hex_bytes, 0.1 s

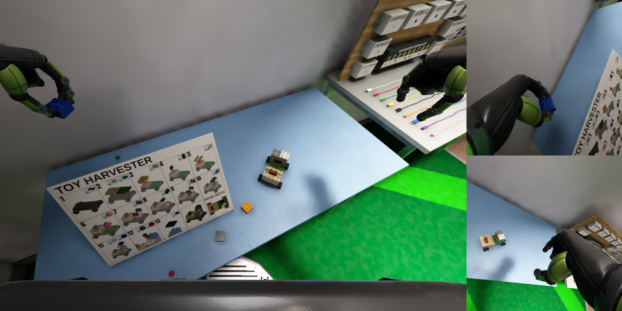R 364 243 303, 0 100 -1, -17 1 99, 27, tips 15 17 124, 15 76 125, 6 43 74, -10 41 66, -21 39 60. L -354 244 303, 1 100 -1, -18 -1 -98, 27, tips 15 -25 124, 23 -66 125, 6 -67 125, -10 -43 56, -22 -41 51. Base. Head 0 54. Camera 1417, 0 81 59, 100 0 0

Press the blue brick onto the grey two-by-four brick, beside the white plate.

7F87FD8057FC8067FFB6F8008008008008008008008008008008008008008008008087FE7FD800800800E0080080080080080080080080080080080080080080080074E6E1804800800
